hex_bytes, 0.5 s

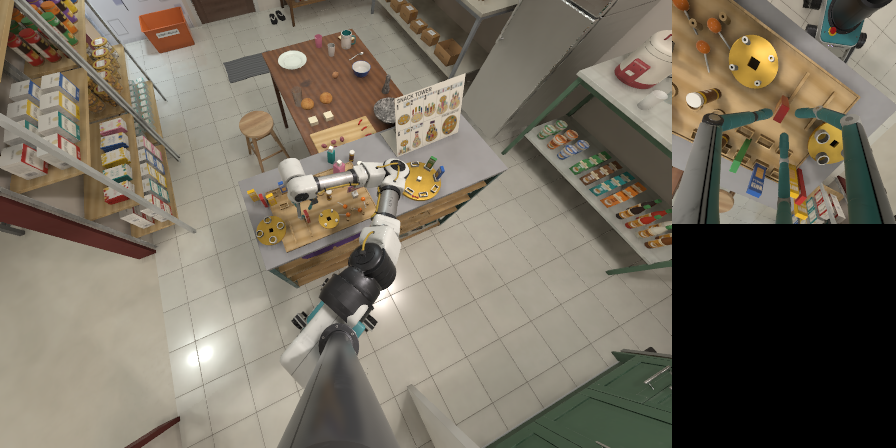R -147 919 432, 0 100 0, -89 0 -45, 40, tips 0 -27 199, 23 13 199, -23 13 199. Base. Head -50 68. Camera 1042, 0 93 37, 100 0 0

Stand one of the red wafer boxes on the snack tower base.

8058038AA800800800C60800800800800800800800800800800800800800800
